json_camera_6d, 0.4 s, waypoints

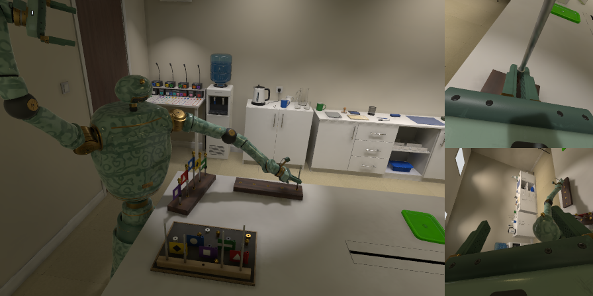R -504 -406 903, 85 3 52, 6 99 -16, 110. L 454 197 1598, 88 44 16, -3 40 -92, 8. Base. Camera 901, 3 -92 -40
{"right": {"position": [-0.504, -0.406, 0.903], "rotation": [0.517, -0.169, -0.839, 0.059, 0.985, -0.161], "gripper": 0.110}, "left": {"position": [0.454, 0.197, 1.598], "rotation": [0.469, -0.804, -0.365, -0.029, 0.399, -0.916], "gripper": 0.008}, "base": [0.000, 0.000, 0.000]}

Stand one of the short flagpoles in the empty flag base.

{"right": {"position": [-0.504, -0.406, 0.903], "rotation": [0.517, -0.168, -0.839, 0.059, 0.985, -0.161], "gripper": 0.110}, "left": {"position": [0.454, 0.201, 1.600], "rotation": [0.468, -0.805, -0.365, -0.028, 0.400, -0.916], "gripper": 0.000}, "base": [0.000, 0.000, 0.000]}
